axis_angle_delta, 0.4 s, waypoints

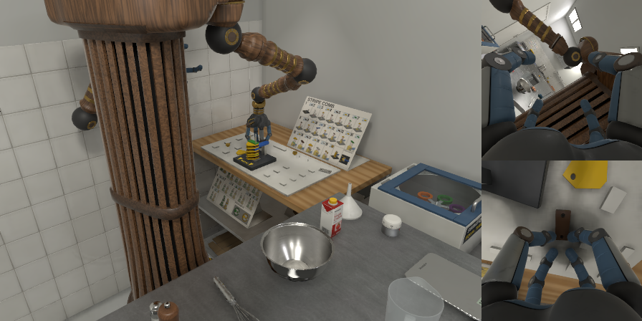R 643 -71 891, 0 0 -100, 72 69 0, 34, tips 0 -29 179, 28 1 179, 0 25 177, -25 0 177. L 258 94 1387, -25 -92 30, 38 19 90, 138, tips 0 79 179, 78 0 179, 0 -79 179, -78 0 179. Base. Camera -1034 -995 1714, 76 48 -44, 52 -85 -2

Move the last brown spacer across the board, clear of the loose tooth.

right position: 5.9 -2.3 0.0; rotation: -0.49 -0.86 0.11 0.4; gripper: 3.1; thumb: 0.0 0.3 -0.1; index: -0.4 -0.3 -0.1; middle: 0.0 0.0 0.0; ring: 0.0 0.0 0.0
left position: 0.0 0.0 0.0; gripper: 13.8; thumb: 0.0 0.0 0.0; index: 0.0 0.0 0.0; middle: 0.0 0.0 0.0; ring: 0.0 0.0 0.0
base: 0.0 0.0 0.0
